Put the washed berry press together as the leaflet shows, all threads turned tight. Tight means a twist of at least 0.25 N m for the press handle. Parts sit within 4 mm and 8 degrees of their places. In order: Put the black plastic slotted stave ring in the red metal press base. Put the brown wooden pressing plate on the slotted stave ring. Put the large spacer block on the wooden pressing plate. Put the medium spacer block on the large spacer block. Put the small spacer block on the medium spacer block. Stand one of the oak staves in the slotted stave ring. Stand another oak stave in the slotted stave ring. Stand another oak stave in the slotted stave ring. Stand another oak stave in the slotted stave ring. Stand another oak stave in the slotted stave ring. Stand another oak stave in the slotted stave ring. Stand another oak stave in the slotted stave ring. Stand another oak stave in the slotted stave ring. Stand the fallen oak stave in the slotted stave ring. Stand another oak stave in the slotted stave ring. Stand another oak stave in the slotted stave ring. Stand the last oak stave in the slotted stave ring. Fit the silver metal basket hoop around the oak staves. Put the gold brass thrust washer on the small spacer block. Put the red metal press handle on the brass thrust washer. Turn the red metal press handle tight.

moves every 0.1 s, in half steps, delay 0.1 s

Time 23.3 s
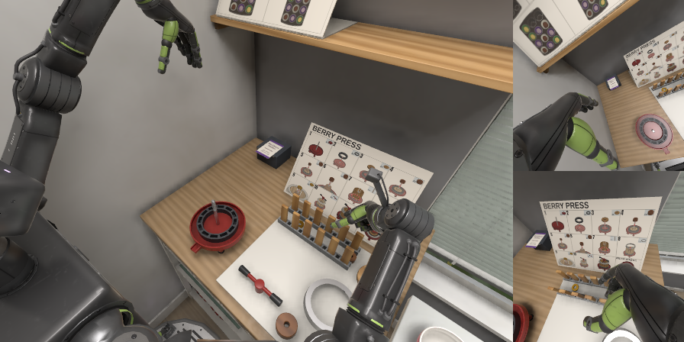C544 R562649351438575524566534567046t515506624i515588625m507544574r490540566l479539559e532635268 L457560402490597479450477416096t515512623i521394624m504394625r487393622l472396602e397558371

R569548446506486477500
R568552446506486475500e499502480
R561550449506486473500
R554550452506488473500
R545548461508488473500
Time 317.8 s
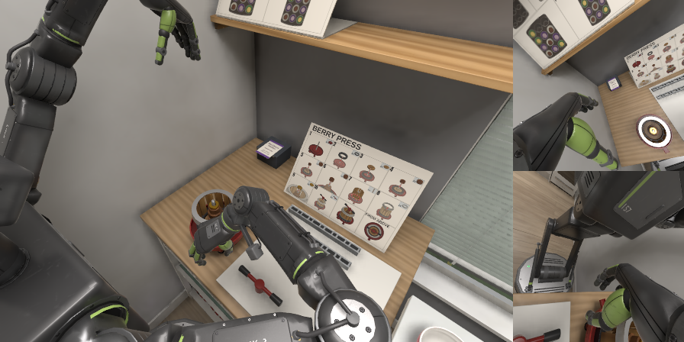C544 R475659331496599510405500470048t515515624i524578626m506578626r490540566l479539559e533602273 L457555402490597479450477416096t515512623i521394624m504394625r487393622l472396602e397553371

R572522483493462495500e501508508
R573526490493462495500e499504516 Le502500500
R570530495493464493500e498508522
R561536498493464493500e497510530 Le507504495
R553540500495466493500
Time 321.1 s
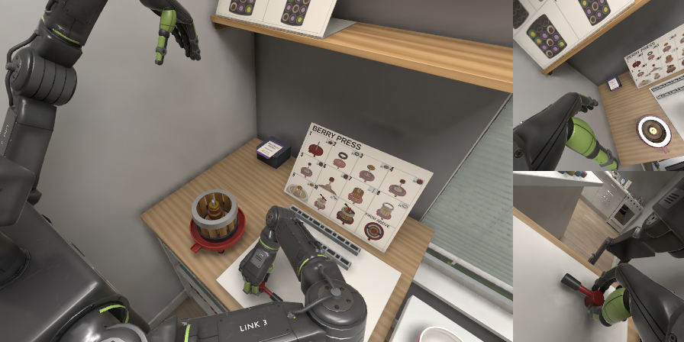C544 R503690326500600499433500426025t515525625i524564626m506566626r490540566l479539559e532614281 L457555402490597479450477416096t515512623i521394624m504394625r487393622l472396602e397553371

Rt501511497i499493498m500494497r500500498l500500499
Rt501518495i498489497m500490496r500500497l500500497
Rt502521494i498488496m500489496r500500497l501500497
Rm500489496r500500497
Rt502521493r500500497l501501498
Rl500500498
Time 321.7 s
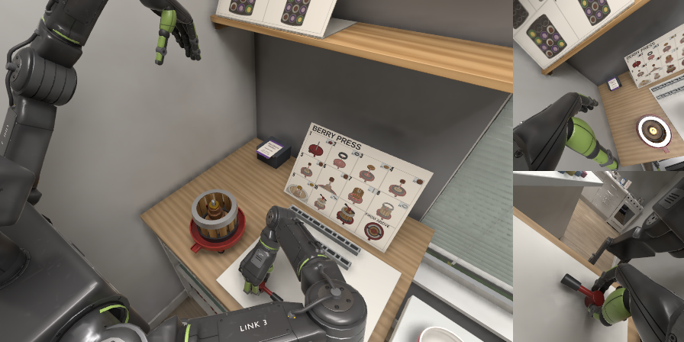C544 R503691326500600499433500426021t515527624i524562625m506564625r490540562l479539556e532614282 L457555402489597479450477416096t515512623i521394624m504394625r487393622l472396602e398553371

Rr500500497l500500498
R498492500l500500498
R498462500r500501497l500501498
R496428501502502500500
R490404511504512501500
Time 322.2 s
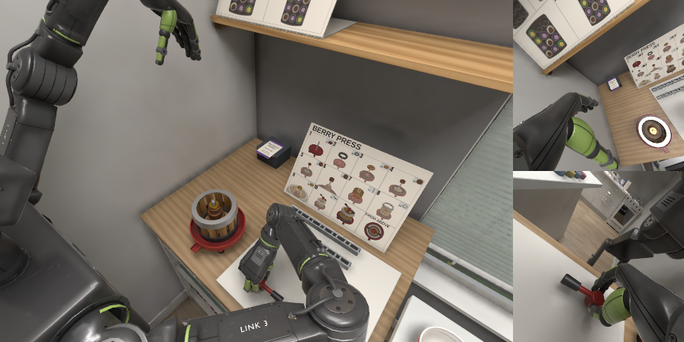C544 R503688326500600499433500426021t515527624i524562625m506564625r490540558l479540553e533613281 L457556402489597479450477416096t515512623i521394624m504394625r487393622l472396602e397553371

R484398522504522503500r500501499l500501499e502460488
R475402541504528503500e497458508 Le502500502
R464412557504530503500e492462525
R455424568504530503500r500501499e488470539
R450430573504528501500e484472548
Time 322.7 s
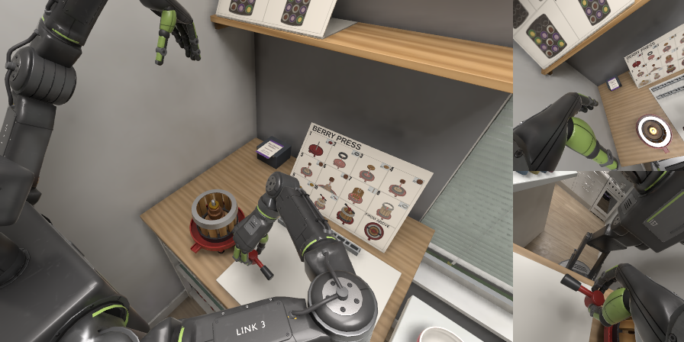C544 R497661336499600503418501443021t515527624i524562625m506564625r490542557l478541552e532603280 L457556402490597479450477416096t515512623i521394624m504394625r487393622l472396602e397553371

R443440576502526500500e478474559
R439448577502522500500e473476567
R436456581500520500500e468482570
R434462581500520500500e462482575
R435470577498516500500e458486570
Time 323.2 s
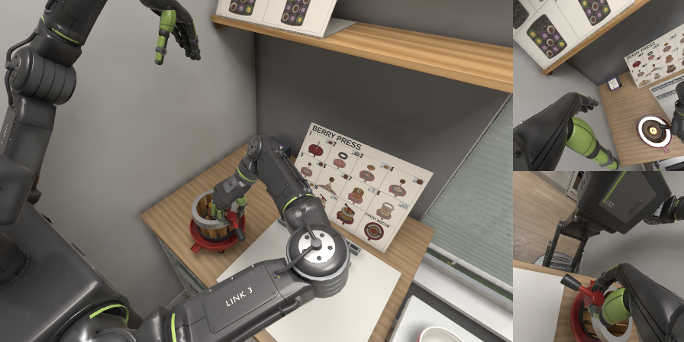C544 R482647358499600504407501462021t515527624i524562625m506564625r490542556l478541551e526596296 L457555402490597479450477416096t515512623i521394624m504394625r487393622l472396602e397553371

R440476569498514500500e455486568
R448484560498510500500
R455490550498508500500
R466502535498508500500
R478512523498506500500
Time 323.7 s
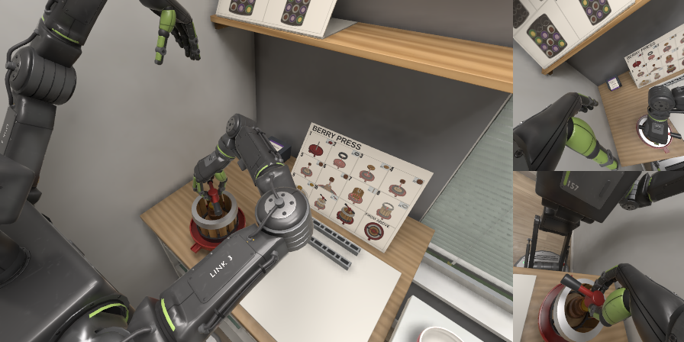C544 R468643375500600501404500472021t515527624i524562625m506564625r490542556l478541551e514594314 L457555403490597479450477416096t515512623i521394624m504394625r487393622l472396602e397553371

R490510511
R496502501500502500500
hold
hold
hold
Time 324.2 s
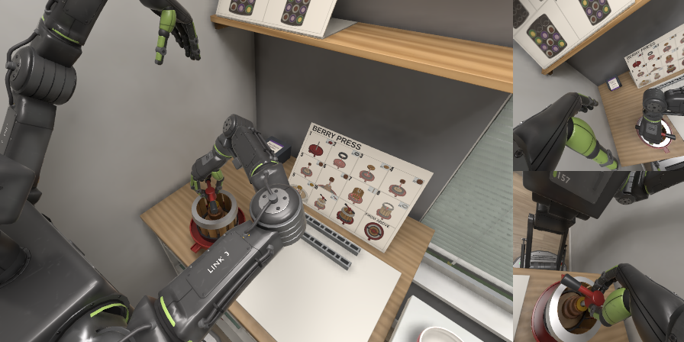C544 R466645377500600500403500475021t515527624i524562625m506564625r490542556l478541551e512595317 L457555403490597479450477416096t515512623i521394624m504394625r487393622l472396602e397553371

hold
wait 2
R501496496
Rt503521494l500500499
hold
hold
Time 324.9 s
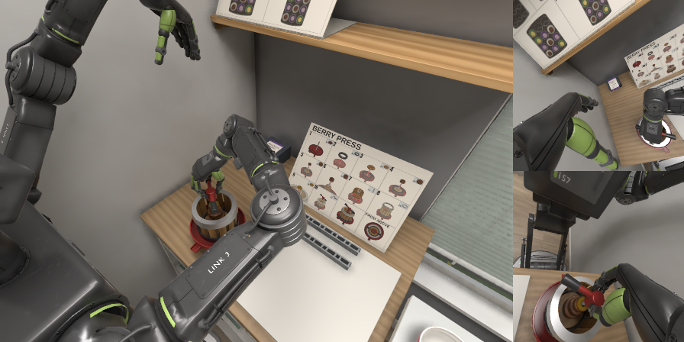C544 R467645377500600500403500475021t515527624i524562625m506564625r490542556l478542551e512595317 L457555403490597479450477416096t515512623i521394624m504394625r487393622l472396602e397553371

hold
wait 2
R498504498
R499510496
R499512496
R498510498
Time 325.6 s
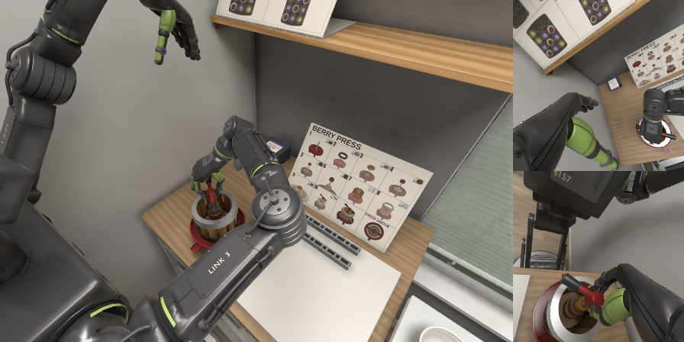C544 R467647377500600500403500475021t516527624i524562625m506564625r490542556l478541551e512596317 L457555403490597479450477416096t515512623i521394624m504394625r487393622l472396602e397553371

R498508498
R498506498e497500504
R496504497e497500504
R496506497500502500500e500502500
R498506498500516500500e507500493
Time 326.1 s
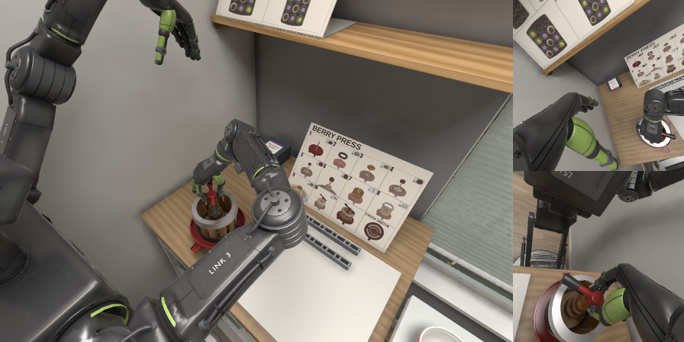C544 R467649377500600500403500475021t516527624i524562625m506563625r490542556l478541551e513596317 L457555402490597479450477416096t515512623i521394624m504394625r487393622l472396602e397553371

R498506500500530500500
R498506500500538500500
R498506500500540500500t502522493m499492497r499501500
R498506500500540500500
R498504500500540500500e516488474
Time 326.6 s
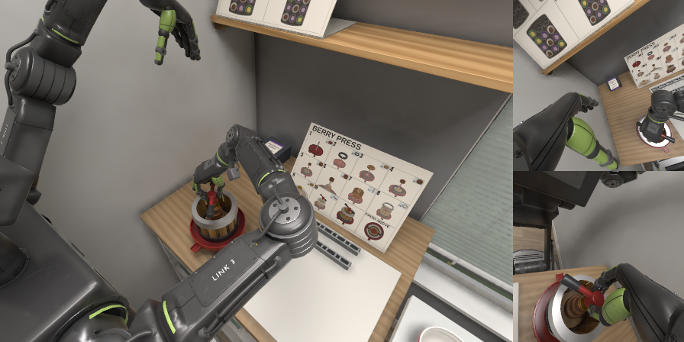C544 R467649377500600500400500500021t516527624i524562625m506563625r490543556l478541551e517595311 L457555402490597479450477416096t515512623i521394624m504394625r487393622l472396602e397553371

R498504500500540500500
R500504500500540500500
R500504500500540500500e508480477
R500504500500540500500
R500504500500540500500
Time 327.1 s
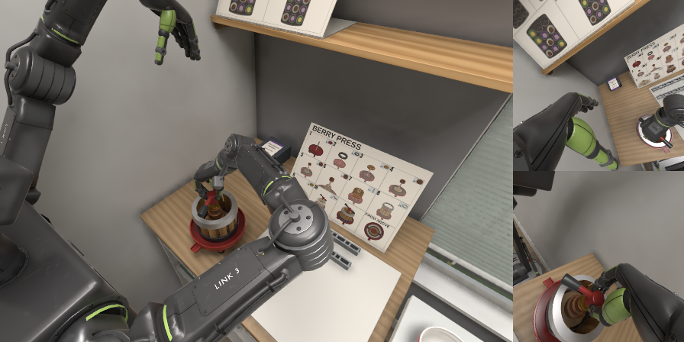C544 R467649377500600500405500532021t516527624i524562625m506564625r489543556l478541551e520590304 L457555402490597479450477416096t515512623i521394624m504394625r487393622l472396602e397553371

R500504500500536500500
R500496500500524500500
R500490500e497486495
R500490500e496490499
hold
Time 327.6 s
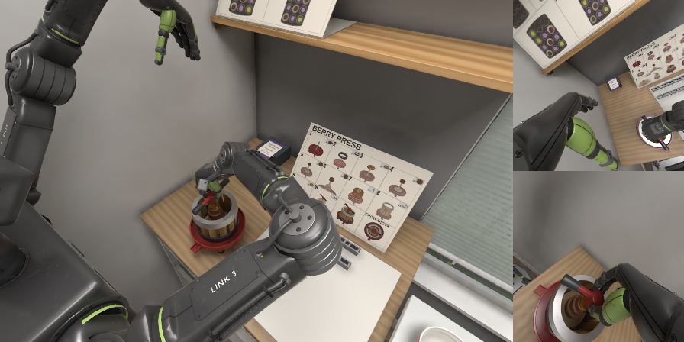C544 R467649377500600500418500558021t515527624i524562625m506564625r489543556l478541551e520584300 L457556403490597479450477416096t515512623i521394624m504394625r487393622l472396602e397553371

hold
R500494500
R500498500t502516496i498491498m500493498
R500498500500500500500t501506499i499497499m500498499
Rt500499500i500501500m500501500
Rt500497500i500503500m500503500
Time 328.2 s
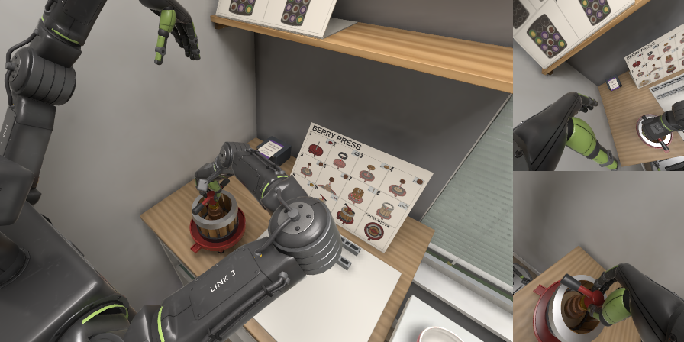C544 R467649377500600500418500558022t516527624i524563626m506565625r489543556l478541551e520584300 L457555402490597479450477416096t515512623i521394624m504394625r487393622l472396602e397553371

Rt500495500i500505500m500505500
Rt499488500i500513500m500512500r500498503l501499503
Rt499492500i499512499m500509500r500499503l500499503
Rt500496500i499507500r500498506l501498506
Rm501501500r500499504l500499503
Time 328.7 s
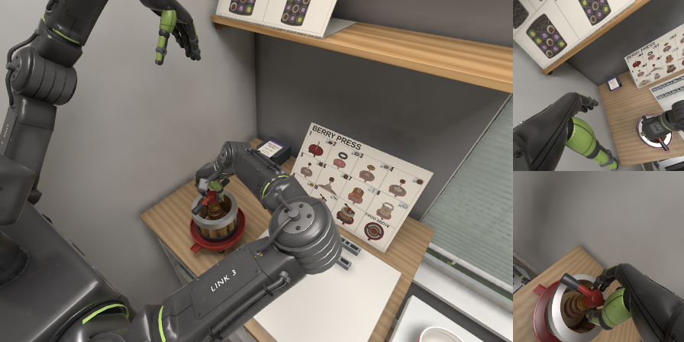C544 R467649377500600500418500558044t515516624i524576626m506576625r490542558l478541553e520584300 L457556403489597479450477416096t515512623i521394624m504394625r487393622l472396602e397553371

Rr500500502
R498496498i500499500r500500502l501500502
R498484498l501500502
R498470498r500500502
R498462500r500500502l500500502
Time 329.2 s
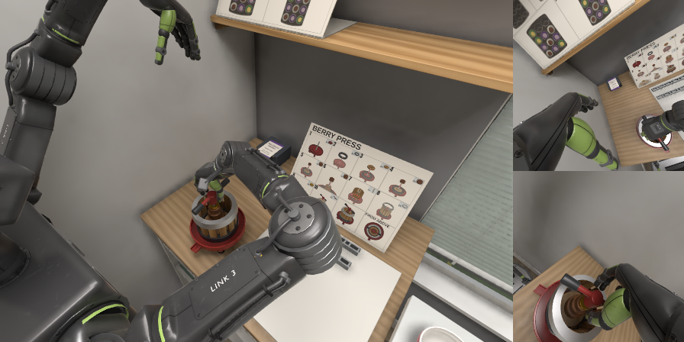C544 R467648377500600500418500558046t515516624i523577626m507577625r490541563l478539557e520584300 L457555402490597479450477416096t515512623i521394624m504394625r487393622l472396602e397553371

R498460500
R498474498
R498490498r500499501
hold
hold
hold
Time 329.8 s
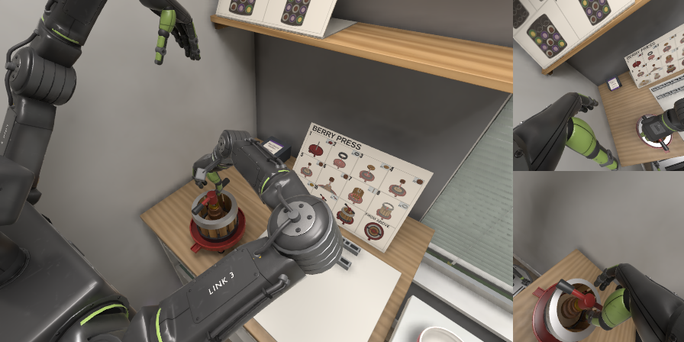C544 R467641377500600500418500558046t515516624i524577626m507577625r490540566l478539559e520581299 L457555402490597479450477416096t515512623i521394624m504394625r487393622l472396602e397553371

Ri500501500
Rt515506500i501510500m500505501r500500501
Rt541528493i502532495m500521503r500500517l501499506
Rt551550477i503552482m499544498r497527548l497508530
Rt534564461i502548477m498558484r493579545l487542543
Rt502560456m498546480r493597513l479576522
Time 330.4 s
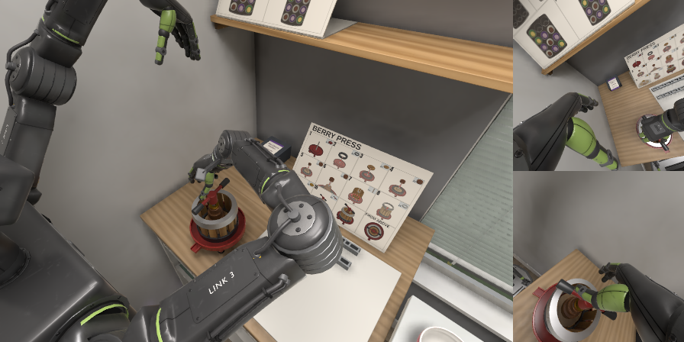C544 R467641377500600500418500558049t557542618i526611620m507601628r489542591l480539571e520581299 L457555402490597479450477416096t515512623i521394624m504394625r487393622l472396602e397553371

Rt486538472i500511491r496573482l483568496
Rt491515488i500505494m499510491r500521489l493532488
Rt497501500i496493507m499498501r501502498l498508493
Rt497486510i491464523m499457518r501475514l500496503
Rt487472514i491431527m500411503r503433510l507465512
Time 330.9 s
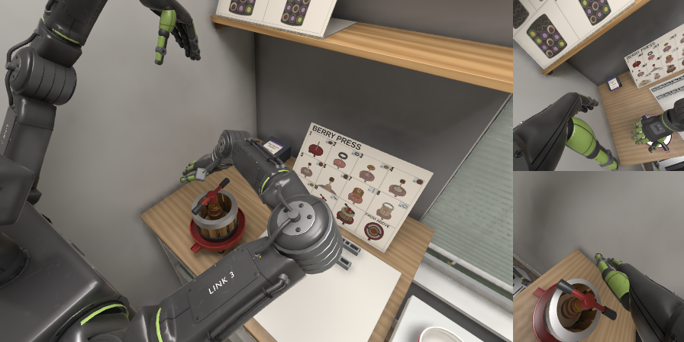C544 R467641377500600500418500558025t561599577i524635606m504644610r483635607l458615592e520581299 L457555402490597479450477416096t515512623i521394624m504394625r487393622l472396602e397553371

Rt475460507i496423513m502409464r506410475l517431495
Rt467458494i499449501m503446454r506434451l517436468
Rt476471492i500478497m502485471r503475455l505464461
Rt489486497m501497492l505492474
Rt497497498m500500494r500500493l503499490
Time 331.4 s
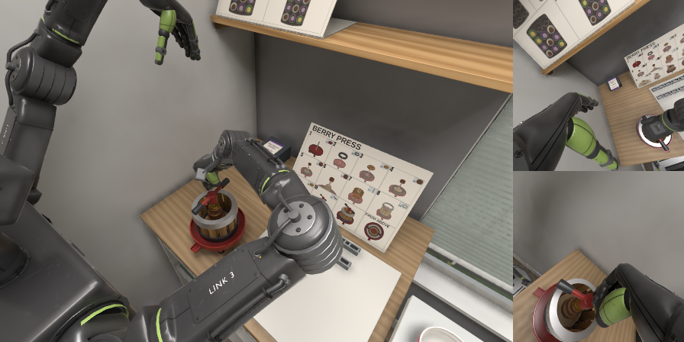C544 R467641377500600500418500558000t526549583i517554626m506543581r490540573l475539571e520581299 L457555402490597479450477416096t515512623i521394624m504394625r487393622l472396602e397553371

R497498493t498498498i500495499l501500495
R498498473e505492483
R498498451m500500499e512488463
R498496435i500499500e518490450
R499500431e519494448
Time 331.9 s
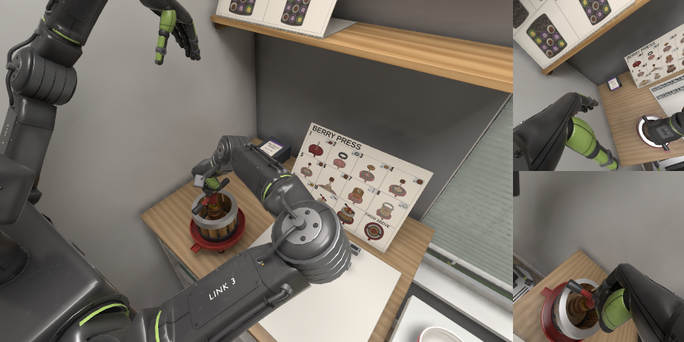C544 R467641370500600500418500558000t521544580i517548625m506543575r490540566l478539559e521580294 L457555403490597479450477416096t515512623i521394624m504394625r487393622l472396602e397553371

R498514447
R497528469
R498540488
R494540499
R475524504
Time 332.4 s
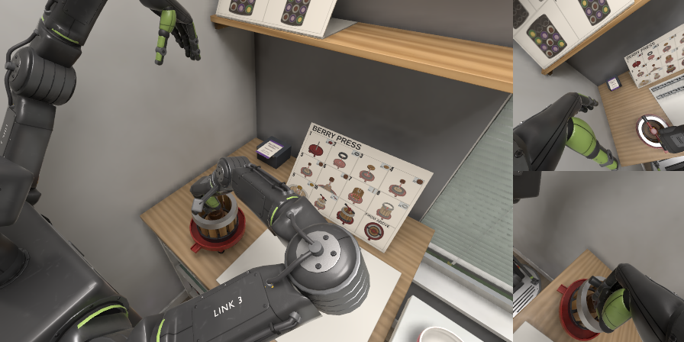C544 R467646361500600500418500558000t521544580i517548625m506543575r490540566l478539559e525581286 L457555402490597479450477416096t515512623i521394624m504394625r487393622l472396602e397553371

R454506507e480484533
R440498523e470476550
R434498542e461484567
R444500570e459500578
R463500589e461518581
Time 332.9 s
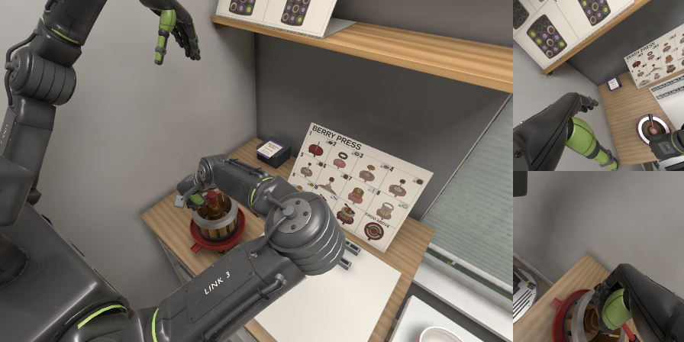C544 R454650368500600500418500558000t521544580i517547624m506543575r490540566l478539559e519578297 L457555402490597479450477416096t515512623i521394624m504394625r487393622l472396602e397553371

R496500597e471534568
R528500592i500502501e484546550
R561498573e499548528
R583498548e511542508
R597498514e525532484
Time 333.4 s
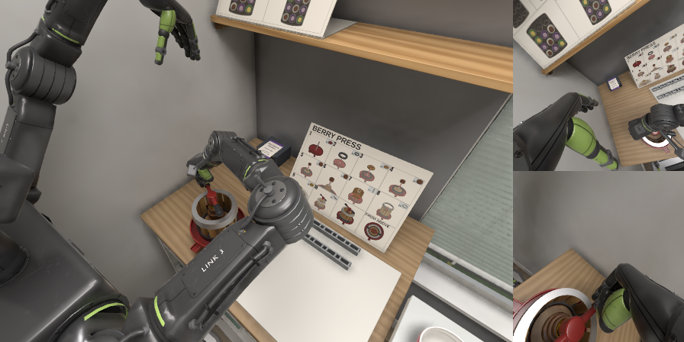C544 R458650390500600499418500557000t521544580i517548625m506543575r490540566l478539559e513586313 L457556403490597479450477416096t515512623i521394624m504394625r487393622l472396602e397553371

R596498483e536524463
R585498449i499501500e544510442
R565498423e547500425
R531498406e542494418
R500498401e534488418
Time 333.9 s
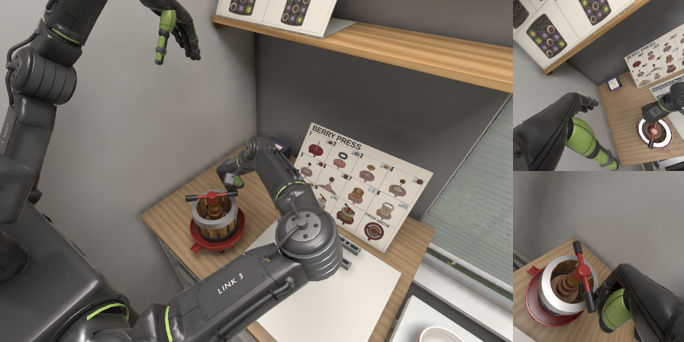C544 R482650381500600500418499558000t521544580i517547624m506543575r490540566l478539559e523591300 L457555403490597479450477416096t515512623i521394624m504394625r487393622l472396602e397553371

R464500407i499502501e518482438
R435498425i499503501e506478461
R411500451i499502501e490472498
R400500482e476466533
R400500518e463470567
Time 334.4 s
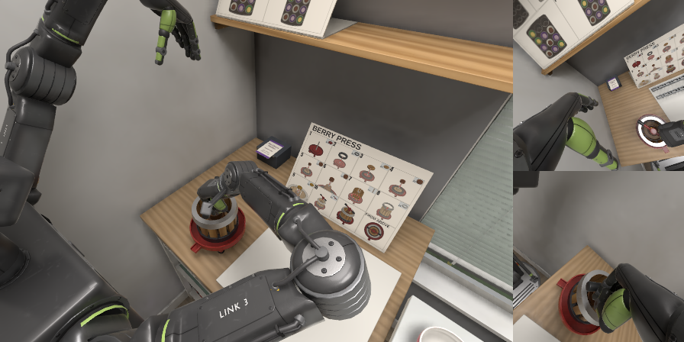C544 R468650362500600500418500558000t521544580i517549625m506543575r490540566l478539559e526585286 L457555402489597479450477416096t515512623i521394624m504394625r487393622l472396602e397553371

R413498549i500499500e454480584
R435498575e454498586
R463500591e459518580
R501500595e471536564
R534498591e484546548
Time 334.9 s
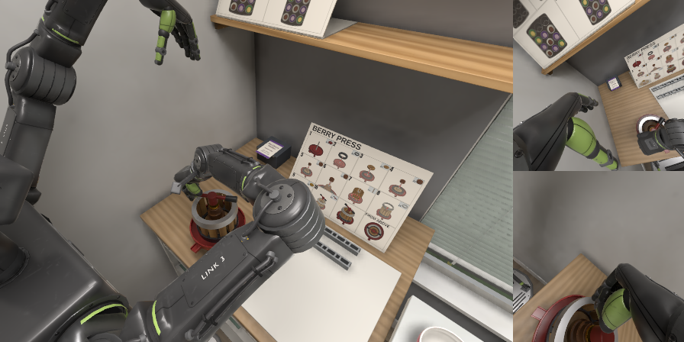C544 R452651379500600499418501557000t521544580i517547624m506543575r490540566l478539559e515581307 L457556403490597479450477416096t515512623i521394624m504394625r487393622l472396602e397553371

R566498569i499502501e500546524
R586498544e512538504
R598500510e525528482
R597500479
R582498446
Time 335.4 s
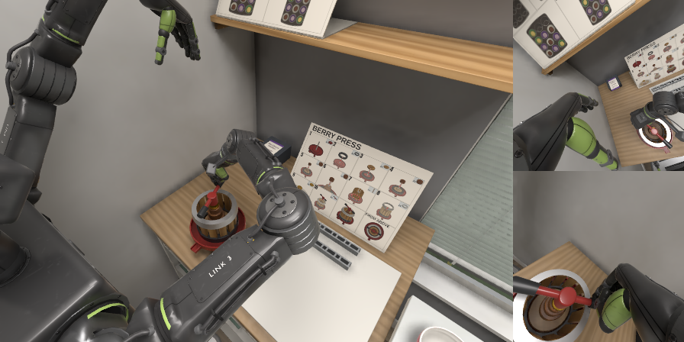C544 R472651392500600500418500558000t521544580i517550625m506543575r490540566l478539559e516591311 L457555403490597479450477416096t515512623i521394624m504394625r487393622l472396602e397553371

R560498421
R528498403e540488415
R496498398
R458498408
R431498428i500498499
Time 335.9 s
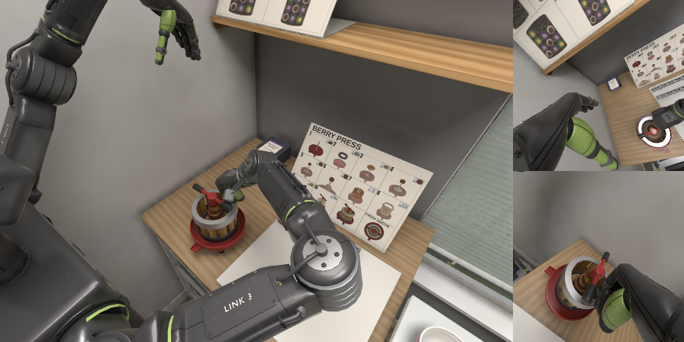C544 R482651372500600501418499558000t521544580i517550625m506543575r490540566l478539559e527591290 L457555402490597479450477416096t515512623i521394624m504394625r487393622l472396602e397553371

R410500457i500498499e489470504
R401500488i499500500e473462540
R401500522i499502501e460468571
R412500553e454482586
R439500577i500498500e456502586
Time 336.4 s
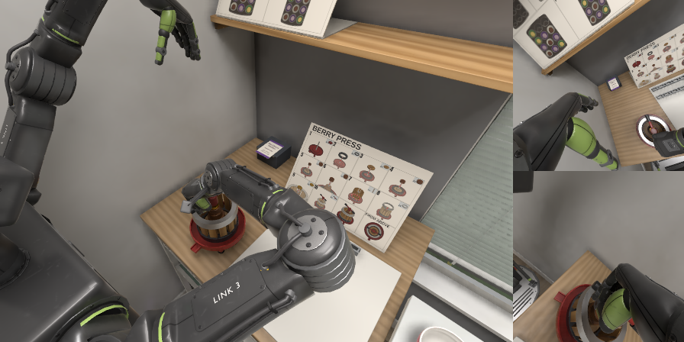C544 R460651364500600500418500558000t521544580i517548625m506543575r490540566l478539559e523583294 L457555402489597479450477416096t515512623i521394624m504394625r487393622l472396602e397553371

R469498592i500499499e461520577
R507498594i500499500e472536562
R539500587i500499500e485544544
R568498568i500500501e498542522
R586498542
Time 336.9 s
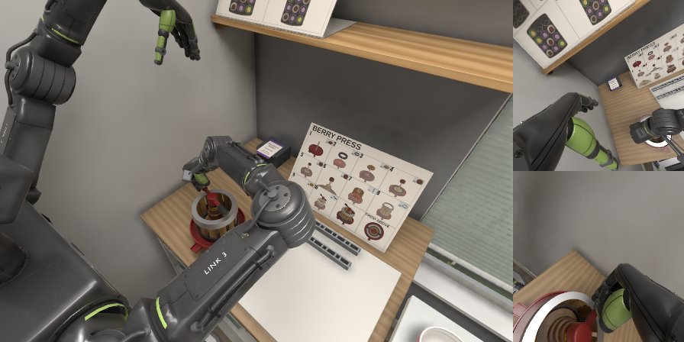C544 R457652389500600499418500558000t521544580i518546624m506543575r490540566l478539559e514588312 L457555403490597479450477416096t515512623i521394624m504394625r487393622l472396602e397553371

R598498506i500502500
R595500475
R576500456i499502501e537508449
R548498451e530500450
R522496467i499503501e517498470
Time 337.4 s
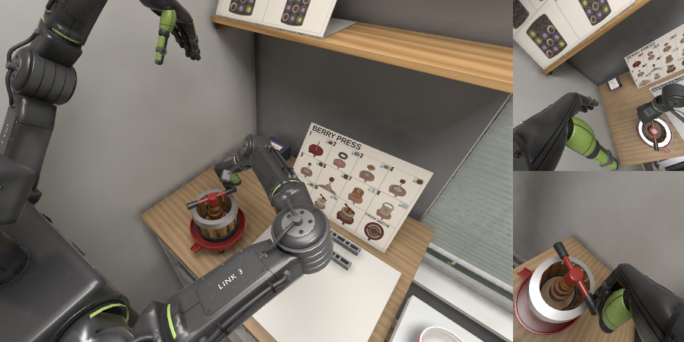C544 R480652387500600500418500558000t521544580i517548624m506543575r490540566l478539559e521595305 L457555402490597479450477416096t515512623i521394624m504394625r487393622l472396602e397553371

hold
Ri500499500
hold
hold
R498498498
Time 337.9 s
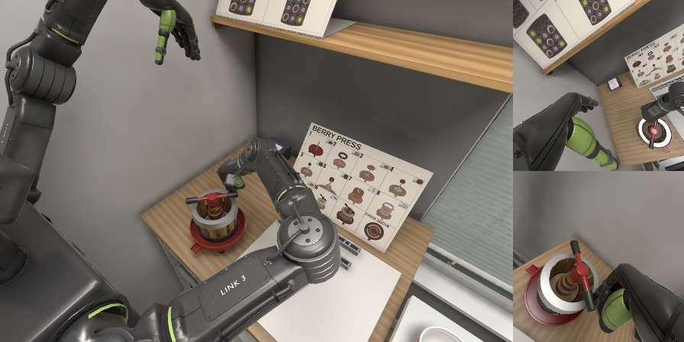C544 R482652384500600500418500558000t521544580i517548625m506543575r490540566l478539559e523594301 L457555403490597479450477416096t515512623i521394624m504394625r487393622l472396602e397553371

R500498476
R504500436
R490502409i500499500
R464500407i500498499e521484434
R437500425e506474464
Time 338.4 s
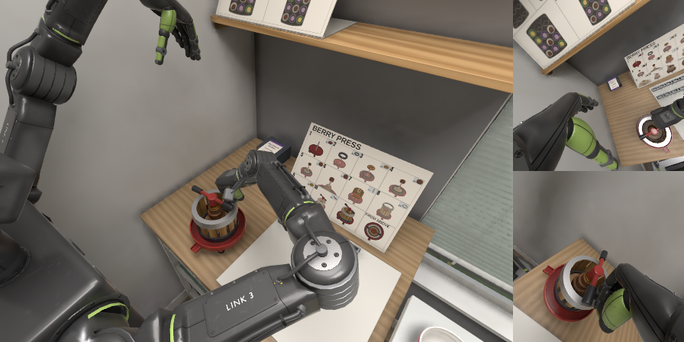C544 R481652371500600500418500558000t521544580i517549625m506543575r490540566l478539559e528594291 L457555403490597479450477416096t515512623i521394624m504394625r487393622l472396602e397553371

R415498450e492470497
R402498482e478470535
R400500516i500501501e465472565
R413500547e456480582
R434500572i500502501e454496586
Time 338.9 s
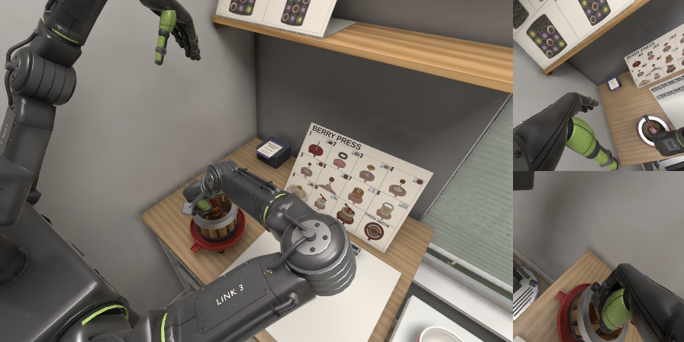C544 R460653363500600500418500558000t521544580i518545624m506543575r490540566l478539559e524585293 L457555402489597479450477416096t515512623i521394624m504394625r487393622l472396602e397553371

R464498587i499504501e459516578
R495498594e467532566
R528498588i499502501e480542547
R559500574i499502501e494544527
R581500550e507538505
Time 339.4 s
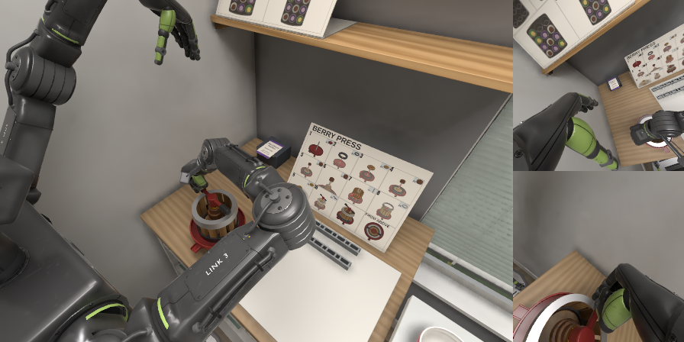C544 R456653388500600499418500558000t521544580i517548625m506543575r490540566l478539559e514590312 L457555403490597479450477416096t515512623i521394624m504394625r487393622l472396602e397553371

R594500519e521530483
R594498485e535522461
R587498453i500499500e544512440
R564498427e544500428
R539498409i500498499
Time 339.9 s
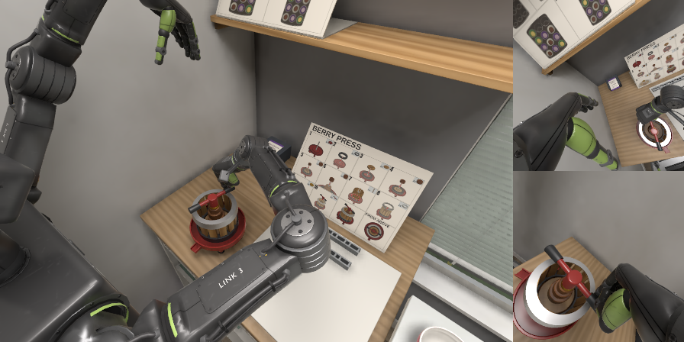C544 R477653389500600500418500558000t521544580i517550625m506543575r490540566l478539559e521597306 L457555403490597479450477416096t515512623i521394624m504394625r487393622l472396602e397553371

R506498402
R473498404
R450500423i500501501e511482455
R442500448e501478482
R444498471
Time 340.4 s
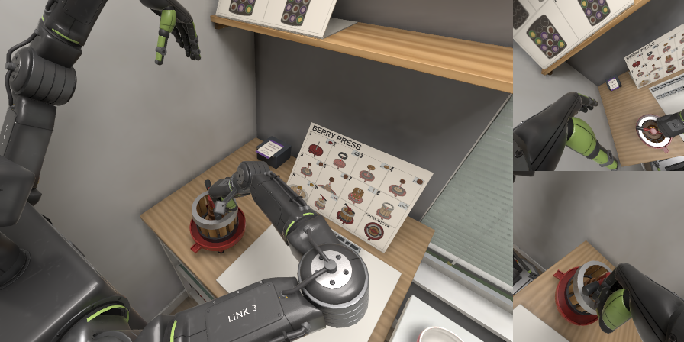C544 R476653364500600501418500558000t521544580i517550625m506543575r490540566l478539559e529594286 L457555402489597479450477416096t515512623i521394624m504394625r487393622l472396602e397553371

R454498486i500499500
R462500494i500499500
R468500497i500498499
R472500496i500501500
R476500496
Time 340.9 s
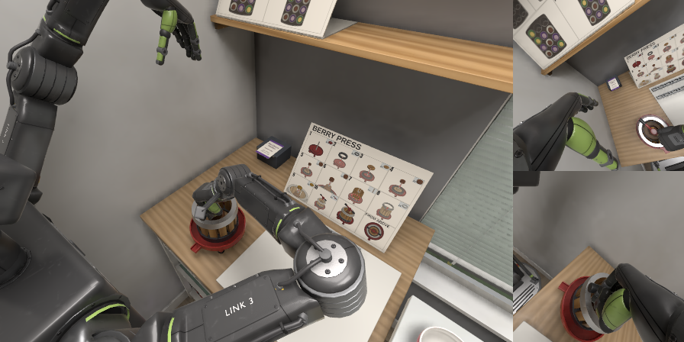C544 R467653361500600500419500558000t521544580i518542622m506543575r490540566l478539559e528590288 L458556403489597479450477416096t515512623i521394624m504394625r487393622l472396602e397553371

R482500499i499507503
Ri498509503
Ri498510504
Ri498511504
Ri498512504
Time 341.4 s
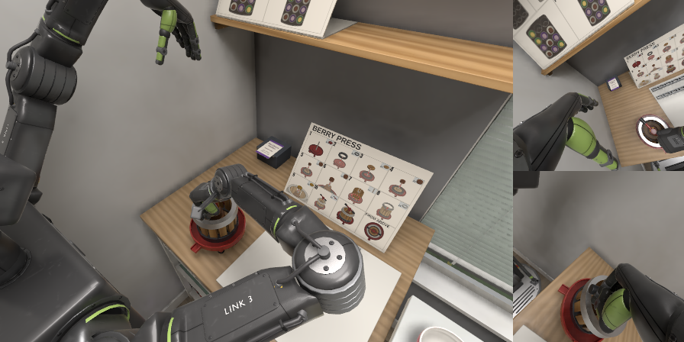C544 R465653361500600500418500558000t521544580i518541622m506543575r490540566l478539559e527589289 L457555402489597479450477416096t515512623i521394624m504394625r487393622l472396602e397553371

Ri498509503
Ri498511503
R500500500
R516498499i498512503
R518478501i498509502
R510450502i499506502e498482489
